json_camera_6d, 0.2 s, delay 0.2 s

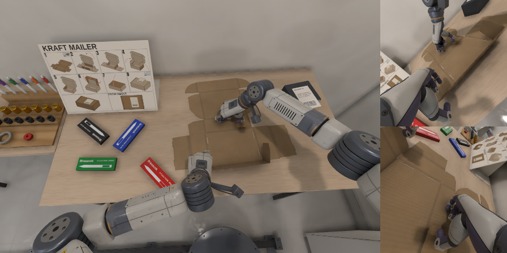R 177 -18 822, 19 47 86, -98 2 21, 34, tips 15 13 109, 15 80 111, 6 43 74, -10 40 66, -22 39 60. L 51 161 671, 2 47 88, -14 88 -46, 34, tips 15 -13 110, 15 -81 110, 6 -43 74, -10 -40 66, -21 -39 60. Base. Camera 728, -2 -47 -88
{"right": {"position": [0.177, -0.018, 0.822], "rotation": [-0.084, 0.881, -0.466, -0.977, 0.018, 0.211], "gripper": 0.034, "thumb": [0.015, 0.013, 0.109], "index": [0.015, 0.080, 0.111], "middle": [0.006, 0.043, 0.074], "ring": [-0.010, 0.040, 0.066], "little": [-0.022, 0.039, 0.060]}, "left": {"position": [0.051, 0.161, 0.671], "rotation": [0.990, 0.114, -0.078, -0.137, 0.878, -0.459], "gripper": 0.034, "thumb": [0.015, -0.013, 0.110], "index": [0.015, -0.081, 0.110], "middle": [0.006, -0.043, 0.074], "ring": [-0.010, -0.040, 0.066], "little": [-0.021, -0.039, 0.060]}, "base": [0.000, 0.000, 0.000]}

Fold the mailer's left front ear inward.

{"right": {"position": [0.178, -0.017, 0.828], "rotation": [-0.088, 0.880, -0.467, -0.975, 0.019, 0.220], "gripper": 0.038, "thumb": [0.016, 0.013, 0.109], "index": [0.013, 0.089, 0.112], "middle": [0.006, 0.043, 0.074], "ring": [-0.010, 0.040, 0.067], "little": [-0.021, 0.039, 0.060]}, "left": {"position": [0.046, 0.149, 0.730], "rotation": [0.980, 0.168, -0.104, -0.197, 0.868, -0.456], "gripper": 0.034, "thumb": [0.015, -0.013, 0.109], "index": [0.015, -0.081, 0.111], "middle": [0.006, -0.043, 0.074], "ring": [-0.010, -0.040, 0.066], "little": [-0.021, -0.039, 0.060]}, "base": [0.000, 0.000, 0.000]}
